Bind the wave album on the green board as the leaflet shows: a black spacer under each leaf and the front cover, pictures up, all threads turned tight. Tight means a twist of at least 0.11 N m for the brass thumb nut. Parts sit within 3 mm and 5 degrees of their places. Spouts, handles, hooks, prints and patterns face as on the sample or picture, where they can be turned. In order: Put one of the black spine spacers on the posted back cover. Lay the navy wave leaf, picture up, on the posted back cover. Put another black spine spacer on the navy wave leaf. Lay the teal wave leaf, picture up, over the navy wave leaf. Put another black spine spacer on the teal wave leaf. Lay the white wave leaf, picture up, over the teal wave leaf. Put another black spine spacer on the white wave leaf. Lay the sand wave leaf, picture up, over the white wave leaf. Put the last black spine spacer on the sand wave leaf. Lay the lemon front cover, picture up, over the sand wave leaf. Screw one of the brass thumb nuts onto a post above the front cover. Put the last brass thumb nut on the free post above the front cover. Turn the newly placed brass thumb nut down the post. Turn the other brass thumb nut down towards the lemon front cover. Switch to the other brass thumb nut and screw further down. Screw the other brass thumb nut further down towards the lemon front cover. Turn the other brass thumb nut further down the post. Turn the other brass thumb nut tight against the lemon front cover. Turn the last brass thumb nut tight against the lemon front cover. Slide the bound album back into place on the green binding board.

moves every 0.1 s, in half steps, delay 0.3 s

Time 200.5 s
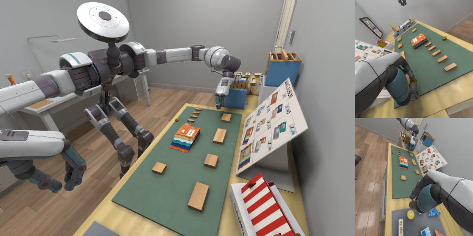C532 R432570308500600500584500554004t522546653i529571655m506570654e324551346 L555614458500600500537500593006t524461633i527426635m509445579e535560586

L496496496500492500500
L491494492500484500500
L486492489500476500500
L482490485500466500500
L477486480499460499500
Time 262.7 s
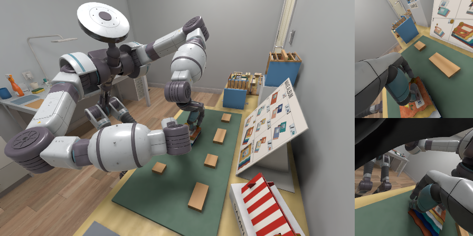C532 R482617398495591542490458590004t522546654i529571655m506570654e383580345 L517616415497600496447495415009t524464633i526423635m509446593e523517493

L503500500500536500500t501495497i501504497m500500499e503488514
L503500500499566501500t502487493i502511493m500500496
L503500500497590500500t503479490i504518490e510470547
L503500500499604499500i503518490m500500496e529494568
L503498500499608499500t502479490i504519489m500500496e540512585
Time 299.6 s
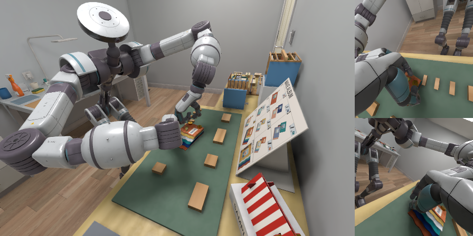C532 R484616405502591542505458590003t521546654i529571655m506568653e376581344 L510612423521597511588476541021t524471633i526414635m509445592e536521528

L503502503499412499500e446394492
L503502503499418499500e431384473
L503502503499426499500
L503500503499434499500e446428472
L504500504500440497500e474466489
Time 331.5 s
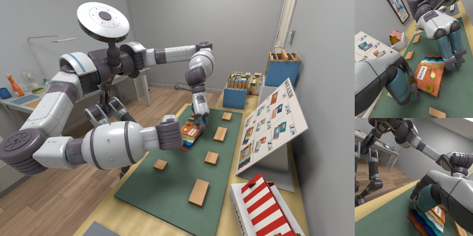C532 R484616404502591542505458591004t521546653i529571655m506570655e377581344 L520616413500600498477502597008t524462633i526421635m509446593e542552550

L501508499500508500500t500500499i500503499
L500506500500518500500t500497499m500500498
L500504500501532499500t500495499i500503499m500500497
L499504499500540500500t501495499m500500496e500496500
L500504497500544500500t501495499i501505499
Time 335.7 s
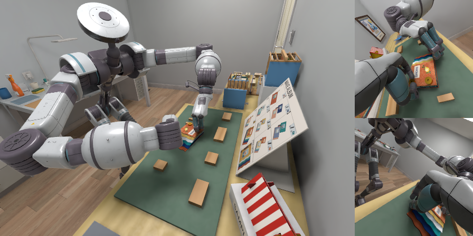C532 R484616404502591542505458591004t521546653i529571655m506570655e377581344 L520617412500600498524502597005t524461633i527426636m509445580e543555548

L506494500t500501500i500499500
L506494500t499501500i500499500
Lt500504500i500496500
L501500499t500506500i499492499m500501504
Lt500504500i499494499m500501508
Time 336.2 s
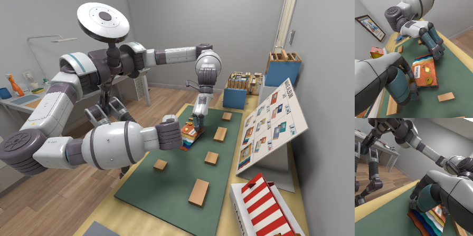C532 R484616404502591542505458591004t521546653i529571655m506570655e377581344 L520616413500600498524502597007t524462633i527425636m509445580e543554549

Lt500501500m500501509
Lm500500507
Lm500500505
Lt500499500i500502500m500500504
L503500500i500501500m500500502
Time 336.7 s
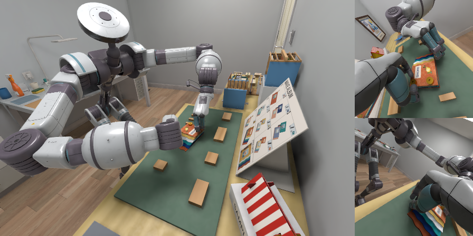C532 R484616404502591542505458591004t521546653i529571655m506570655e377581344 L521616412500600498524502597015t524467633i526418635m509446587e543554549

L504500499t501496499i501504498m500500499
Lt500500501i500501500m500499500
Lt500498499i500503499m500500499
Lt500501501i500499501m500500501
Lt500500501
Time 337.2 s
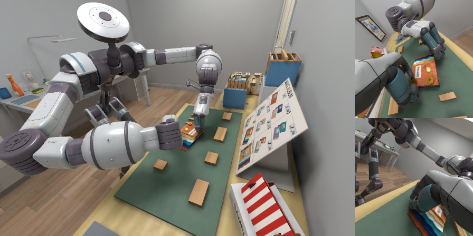C532 R484616404502591542505458591004t521546653i529571655m506570655e377581344 L521616412500600498524502597012t524465633i526420635m509446592e543554549

Lt500500501i500501501
Lt500496500i500504500
Lt500495500i500505500
Lt500495500i501505500
Lt500502500i501505500
Lt500502500i500501500
Lt500498498i500503498m500500499
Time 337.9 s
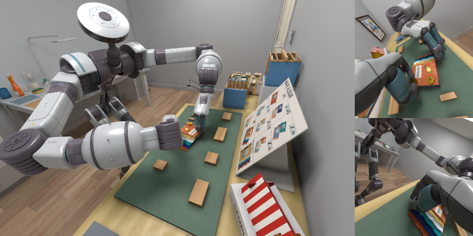C532 R484616404502591542505458591004t521546653i529571655m506570655e377581344 L521616412500600498524502597005t524461634i526425635m509446593e543554548

Lt500494498i500504498m500500497
Lt500495499
L500502500
L500504500t501495498i501505498m500500498
L500508500i501506498
L500510500501502501500t501494498i501506497m500500498
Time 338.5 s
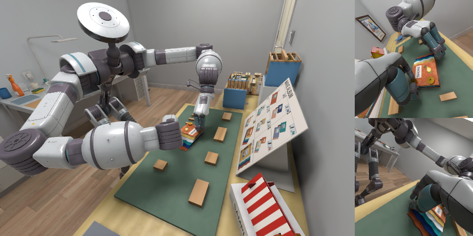C532 R484616404502591542505458591004t521546653i529571655m506570655e377581344 L521616412500600498524502597005t524461633i527426636m509446590e543554548

L500510500501510501500
L499510499500522500500t500493498i501507497m500500499e500510492
L499510499500536500500t500492497i501508496m500500499e500516483
L499510499500546500500e500524475
L499510499500552500500e498530465
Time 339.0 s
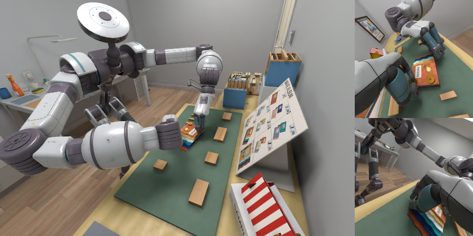C532 R484616404502591542505458591004t521546653i529571655m506570655e377581344 L521616412499600498528502596005t525461633i527426635m509446588e543555548

L499510499500552500500t501491497i502510496m500500499e498530462
L499510499501544501500t499490496m500500498e497524460
L497510497501534501500e497520466
Lt498489496i502511495e498508482
L497510500501508499500
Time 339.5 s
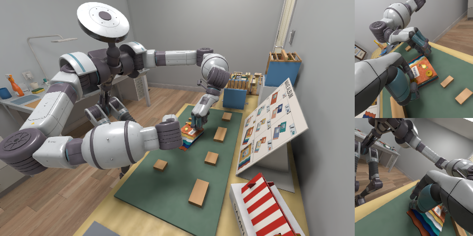C532 R484616404502591542505458591004t521546653i529571655m506570655e377580344 L521616412499600498563502578005t526461633i527427635m509446586e543560542

Lt497488495i502512494m500500499
hold
Lt498487494i503513493
Rt500499500
Lt498489496i502510495m500500499
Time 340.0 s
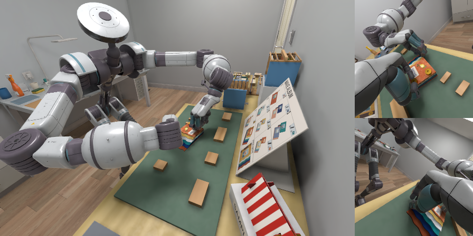C532 R484616404502591542505458591004t521546653i529571655m506570655e377581344 L521616412499600499571502570005t527461633i527427635m509446584e542562538

L499508501t499496499i500504499m500500499
L499506501t499500500i499500500m500500501
L499502501t500501500i500499500m500500501
L499496501t500502500
L499490501i500498500
L500486500t500504500i499496500
L500486500t499506501i499492500m500500503
L500488500t498509500i499490500m500500506
L500492500t498506500i499492500m500500506
Lt498502500m500500505
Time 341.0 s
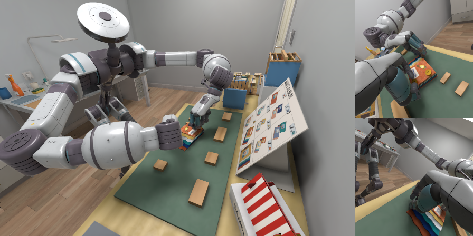C532 R484616404502591542505458591004t522546653i529571655m506570655e377581344 L521615412499600499572502570008t527463633i526424635m509446584e542561538

Lt499500500
Li500499500
R500500500t500498500i500502500m500502500 L500498500t500501500i500498500
R497494503t500494500i500505500m500506500 L500492500t499505500i499495500
R492486506500502500500t500489500i500508500m500509500 L500482500t499508504i498492504
R482470510499504501500t500488500i500510500m500510500 L503464506500496500500t495510510i497491509
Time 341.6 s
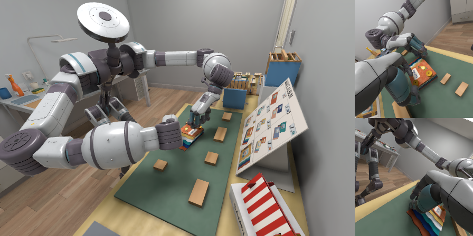C532 R484616404502591542505458591004t522546653i529571655m506570655e377581344 L521613412499600499572502570021t525471634i525413635m509446592e542560538

R472456511497506503500t500489500i500511500m500511500e469472492 L507448516500492500500t498507508i498493508e502470521
R462438502493516507500t500491500i500510500m500509500e448456488 L519438535500478500500t497503505e502460549
R455428486487530513500t500495500m500506500e426444486 L529436556500466500500t501501501e499456581
R450424473485538516500e412440489 L536440569501460499500
R452428466485540516500e418440495 L536444569501460499500
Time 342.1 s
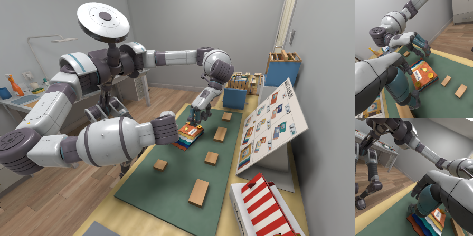C532 R481611406503591541507459591029t521533653i529582654m506582654e373578343 L522606413499600499570502572037t521481642i523402644m509446592e543557540

R457438466486538514500 L533454561501462501500
R466446469487534510500 L529462554501468501500
R474458478489526509500 L523470542500474500500
R479468482492520506500 L519474532501480499500
R486480489496514504500 L513484521500486500500
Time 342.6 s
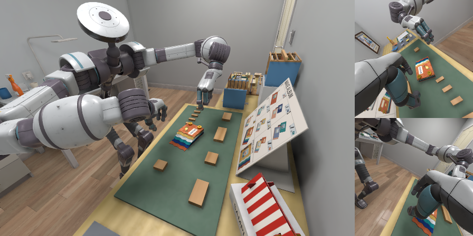C532 R469594399502596529539473588040t521528653i529588654m506588654e353564341 L529591429499600499543501590038t522482643i522401644m509446592e541547561

R491488492497508503500 L507492513500492500500
R497494494 L503496506
L503498503
hold
hold
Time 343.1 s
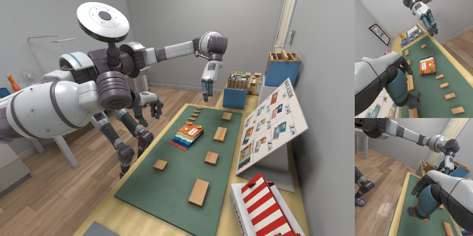C532 R464586395502598522555481582040t521528653i529588654m506588654e344559342 L533586436499600499528501596038t522482643i522401644m509446592e539545571

hold
hold
hold
hold
hold
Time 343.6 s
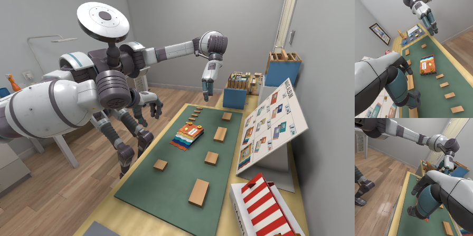C532 R464586394501598522555481582040t521528653i529588654m506588654e344558342 L533586437499600499528501596038t522482643i522401644m509446592e539545572

hold
hold
hold
hold
hold
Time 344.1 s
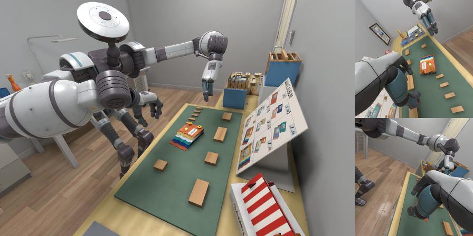C532 R464586394501598522555481582040t521528653i529588654m506588654e344558342 L533586437499600499528501596038t522482643i522401644m509446592e539545572

done
